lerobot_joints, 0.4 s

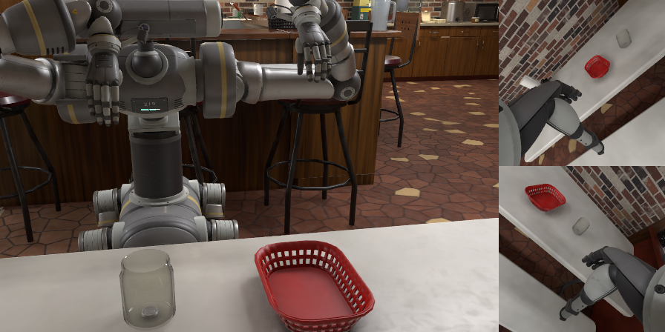R joints 157 35 -65 138 98 -109 102, 535 -63 979, -15 0 -99, 99 0 -15, 81, tips 13 -10 103, 18 89 104, 3 90 105, -11 90 102, -24 88 86. L joints 25 82 87 135 106 -111 40, 481 356 1036, 0 0 -100, -100 0 0, 81, tips 13 10 103, 18 -89 104, 3 -89 105, -11 -90 102, -24 -88 86. Torso joints 30. Camera 1521 44 1191, -93 16 -33, 17 99 0
{"right_j1.pos": 157.2, "right_j2.pos": 35.2, "right_j3.pos": -65.1, "right_j4.pos": 138.1, "right_j5.pos": 97.9, "right_j6.pos": -109.0, "right_j7.pos": 102.1, "right_grip.pos": 100, "right_thumb_x.pos": 12.5, "right_thumb_y.pos": -10.4, "right_thumb_z.pos": 103.3, "right_index_x.pos": 17.8, "right_index_y.pos": 89.0, "right_index_z.pos": 104.3, "right_middle_x.pos": 3.3, "right_middle_y.pos": 89.6, "right_middle_z.pos": 105.3, "right_ring_x.pos": -10.6, "right_ring_y.pos": 89.9, "right_ring_z.pos": 102.2, "right_little_x.pos": -23.7, "right_little_y.pos": 87.8, "right_little_z.pos": 85.8, "left_j1.pos": 25.4, "left_j2.pos": 81.6, "left_j3.pos": 87.4, "left_j4.pos": 135.1, "left_j5.pos": 106.1, "left_j6.pos": -110.9, "left_j7.pos": 39.8, "left_grip.pos": 100, "left_thumb_x.pos": 12.6, "left_thumb_y.pos": 10.3, "left_thumb_z.pos": 103.3, "left_index_x.pos": 17.7, "left_index_y.pos": -89.0, "left_index_z.pos": 104.3, "left_middle_x.pos": 3.4, "left_middle_y.pos": -89.5, "left_middle_z.pos": 105.3, "left_ring_x.pos": -10.6, "left_ring_y.pos": -90.1, "left_ring_z.pos": 102.1, "left_little_x.pos": -23.6, "left_little_y.pos": -87.9, "left_little_z.pos": 85.7, "t1.pos": 30.1}

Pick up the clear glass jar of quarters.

{"right_j1.pos": 157.2, "right_j2.pos": 35.2, "right_j3.pos": -65.1, "right_j4.pos": 138.1, "right_j5.pos": 97.9, "right_j6.pos": -109.0, "right_j7.pos": 102.1, "right_grip.pos": 100, "right_thumb_x.pos": 11.5, "right_thumb_y.pos": -23.7, "right_thumb_z.pos": 96.2, "right_index_x.pos": 17.8, "right_index_y.pos": 101.3, "right_index_z.pos": 97.1, "right_middle_x.pos": 3.3, "right_middle_y.pos": 101.6, "right_middle_z.pos": 98.3, "right_ring_x.pos": -10.5, "right_ring_y.pos": 97.9, "right_ring_z.pos": 98.2, "right_little_x.pos": -23.7, "right_little_y.pos": 91.8, "right_little_z.pos": 82.8, "left_j1.pos": 25.4, "left_j2.pos": 81.5, "left_j3.pos": 87.6, "left_j4.pos": 135.2, "left_j5.pos": 106.2, "left_j6.pos": -111.0, "left_j7.pos": 39.9, "left_grip.pos": 100, "left_thumb_x.pos": 12.6, "left_thumb_y.pos": 10.3, "left_thumb_z.pos": 103.3, "left_index_x.pos": 17.7, "left_index_y.pos": -89.0, "left_index_z.pos": 104.3, "left_middle_x.pos": 3.4, "left_middle_y.pos": -89.5, "left_middle_z.pos": 105.3, "left_ring_x.pos": -10.6, "left_ring_y.pos": -90.1, "left_ring_z.pos": 102.1, "left_little_x.pos": -23.6, "left_little_y.pos": -87.9, "left_little_z.pos": 85.7, "t1.pos": 30.1}
